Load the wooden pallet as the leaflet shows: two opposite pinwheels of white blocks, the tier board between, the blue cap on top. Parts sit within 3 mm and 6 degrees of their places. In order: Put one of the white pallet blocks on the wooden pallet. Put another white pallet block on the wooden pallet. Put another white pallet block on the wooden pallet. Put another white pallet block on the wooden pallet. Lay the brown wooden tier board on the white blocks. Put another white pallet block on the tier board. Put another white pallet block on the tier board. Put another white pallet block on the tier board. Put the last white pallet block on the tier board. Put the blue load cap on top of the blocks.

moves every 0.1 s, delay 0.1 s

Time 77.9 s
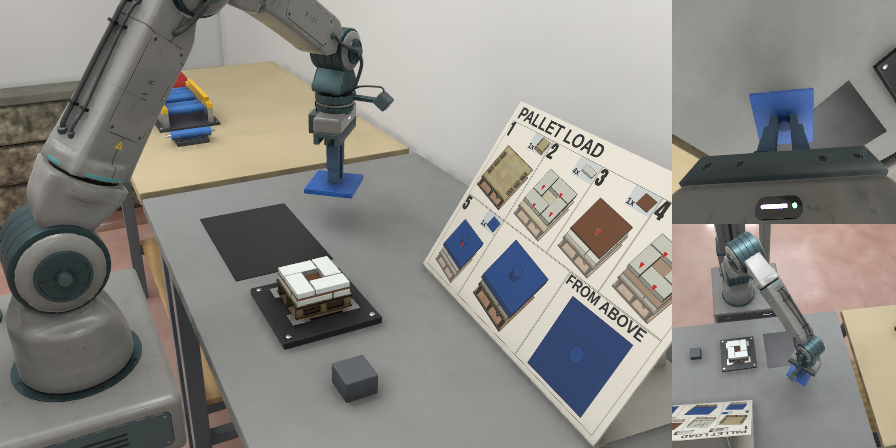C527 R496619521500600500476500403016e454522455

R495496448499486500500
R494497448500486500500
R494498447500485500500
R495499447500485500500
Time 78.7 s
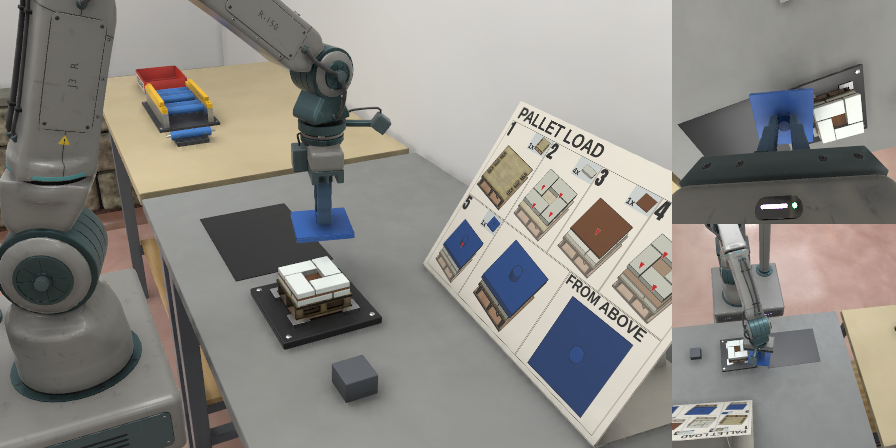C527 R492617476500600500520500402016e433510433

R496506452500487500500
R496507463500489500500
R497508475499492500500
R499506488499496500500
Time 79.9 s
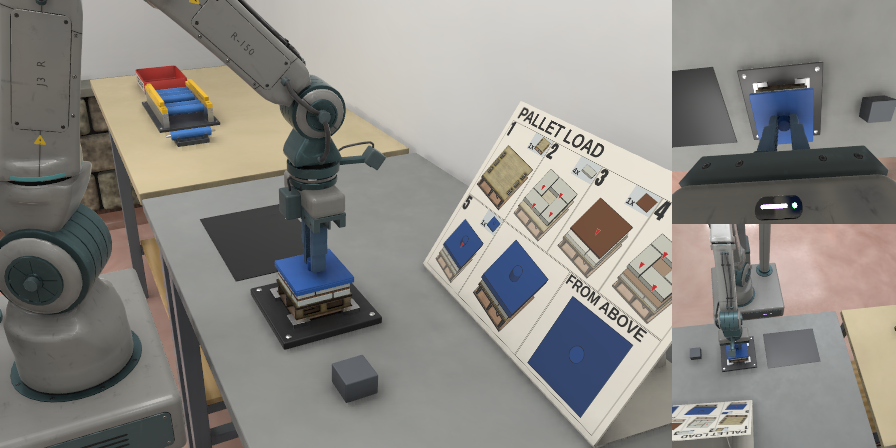C527 R490623453500600500541500409016e427509429

R500505500
R500505499
R500502500
hold
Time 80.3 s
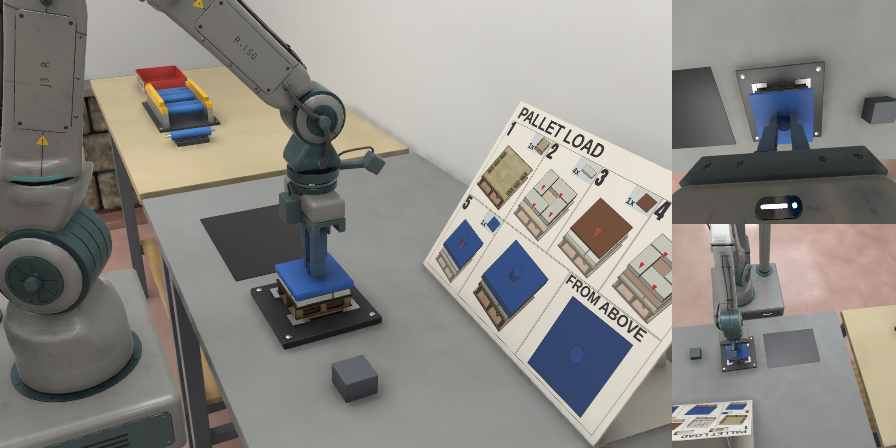C527 R490625453500600499541499409016e429509429

hold
R500501500500500500528
hold
hold
R500500500
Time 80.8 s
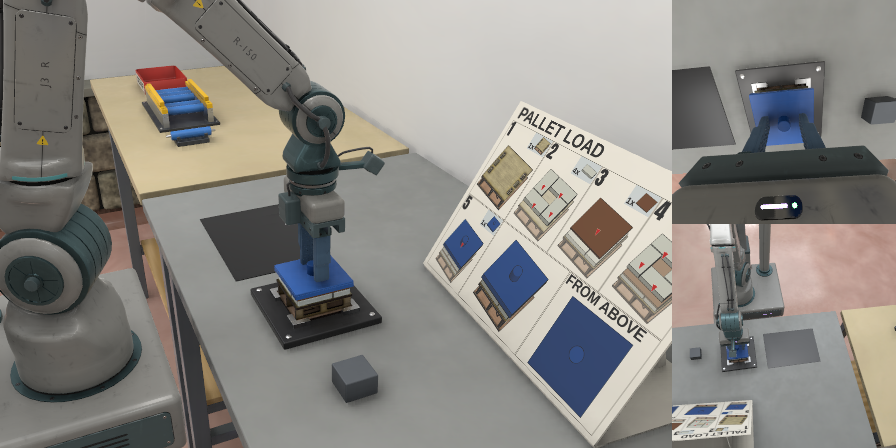C527 R490625453500600499541499409042e429509429

hold
hold
R500491500
R500480500
R498466499
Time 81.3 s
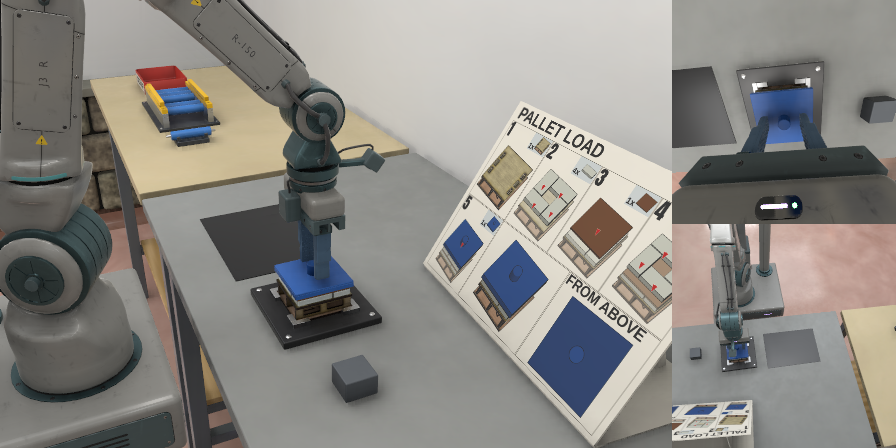C527 R490622454500600499541499409044e428509429

R494458497
R490458494
R487465493
R488475494
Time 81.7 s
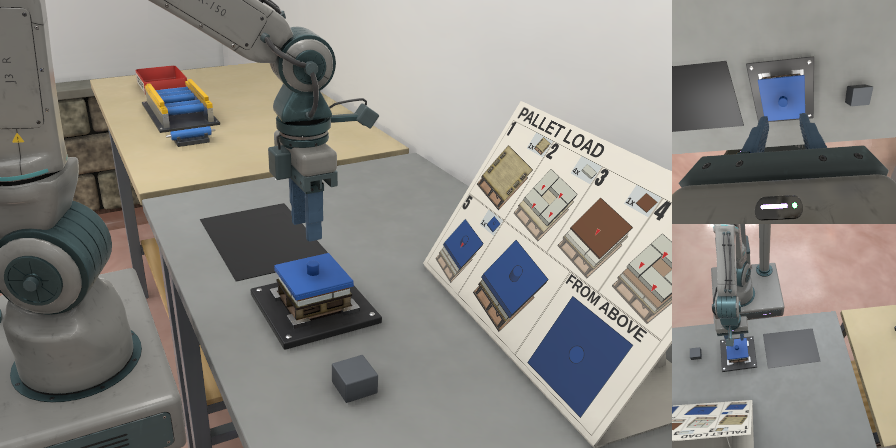C527 R487606452500600499541499409044e414507428

R490483495
R495492497
R498498499
R500500500
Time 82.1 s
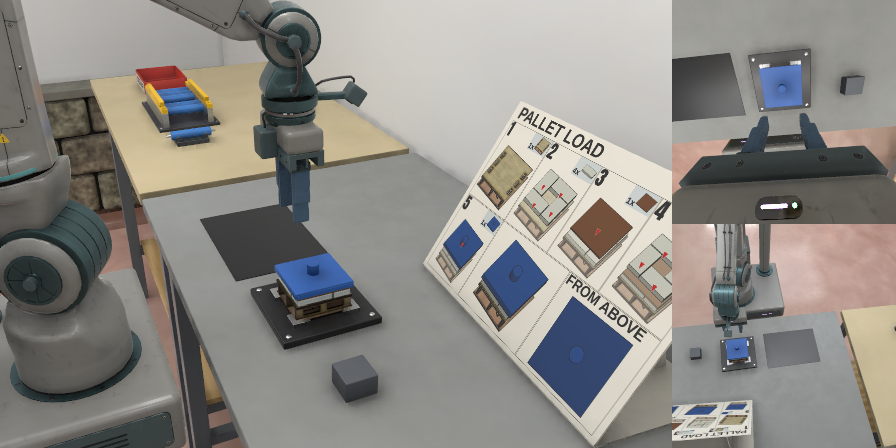C527 R483600450500600499541499409044e406508428

hold
hold
hold
hold
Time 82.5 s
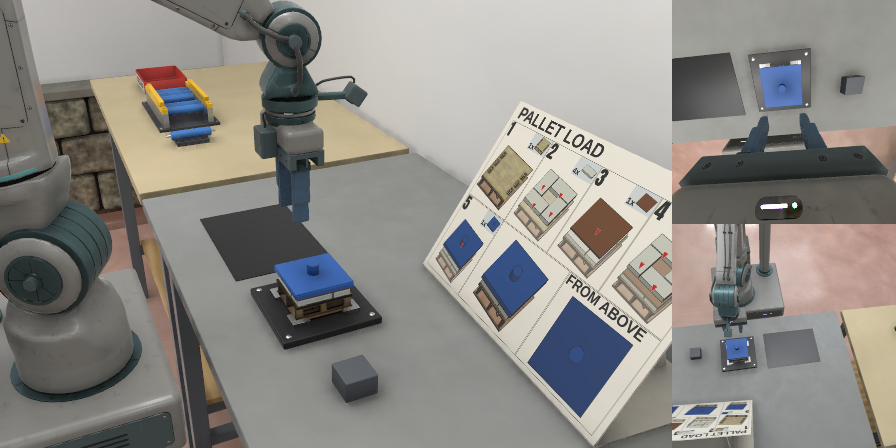C527 R483600450500600499541499409044e406508428

hold
hold
hold
hold
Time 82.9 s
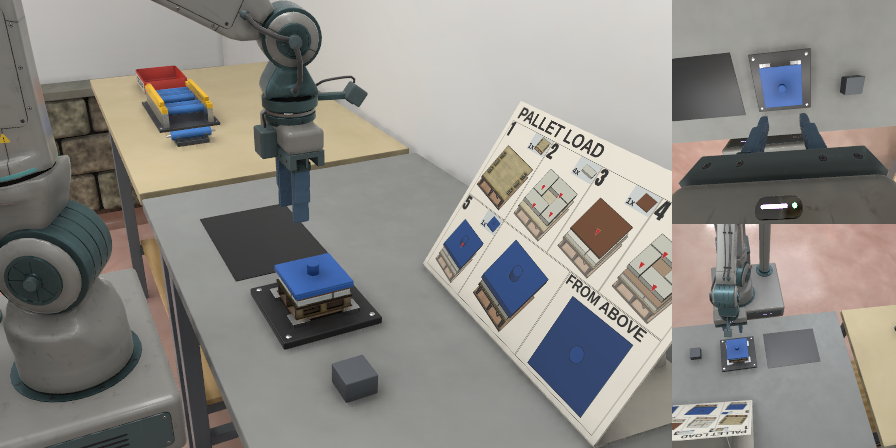C527 R483600450500600499541499409044e406508428

done
